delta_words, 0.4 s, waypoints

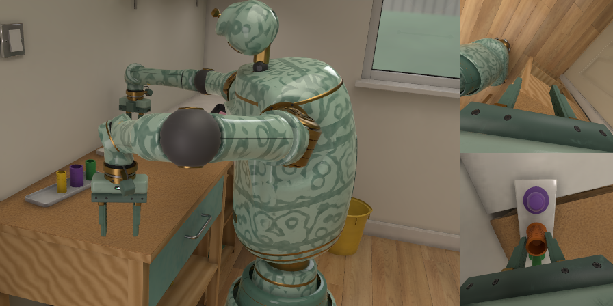R -329 535 1815, 0 100 0, 97 0 -26, 34. L -200 502 938, 0 100 0, -99 -1 -14, 56. Base. Camera 1361, 2 32 95, 100 -7 0

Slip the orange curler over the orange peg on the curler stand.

R down 2 near 1 tipaway 0 open 23 L right 0 B500500500
